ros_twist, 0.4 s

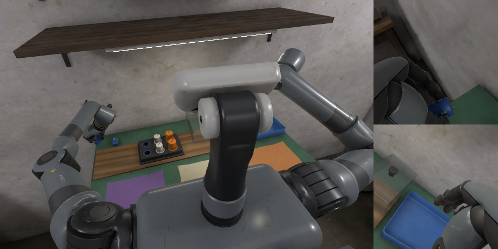R 499 -345 291, 0 0 -100, 100 0 0, 96, tips 17 -13 122, 29 106 124, 6 107 125, -18 107 121. L 748 368 63, 30 -3 -95, -10 -99 0, 12, tips 17 -26 123, 25 -63 125, 6 -45 64, -13 -41 57. Base. Camera -110 88 715, 78 -17 -61, -25 -97 -4

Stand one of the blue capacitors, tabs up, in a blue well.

right_twist: {linear: {x: 0.000, y: 0.000, z: 0.000}, angular: {x: 0.00, y: 0.00, z: 0.00}}
right_gripper: {position: 0.096}
right_thumb: {thumb_x: 0.000, thumb_y: 0.000, thumb_z: 0.000}
right_index: {index_x: 0.000, index_y: 0.000, index_z: 0.000}
right_middle: {middle_x: 0.000, middle_y: 0.000, middle_z: 0.000}
right_ring: {ring_x: 0.000, ring_y: 0.000, ring_z: 0.000}
left_twist: {linear: {x: -0.065, y: -0.008, z: -0.001}, angular: {x: 0.00, y: 0.01, z: -0.64}}
left_gripper: {position: 0.000}
left_thumb: {thumb_x: 0.000, thumb_y: 0.000, thumb_z: 0.000}
left_index: {index_x: 0.000, index_y: 0.000, index_z: 0.000}
left_middle: {middle_x: 0.000, middle_y: 0.000, middle_z: 0.000}
left_ring: {ring_x: 0.000, ring_y: -0.003, ring_z: -0.003}
cmd_vel: {linear: {x: 0.000, y: 0.000}, angular: {z: 0.000}}
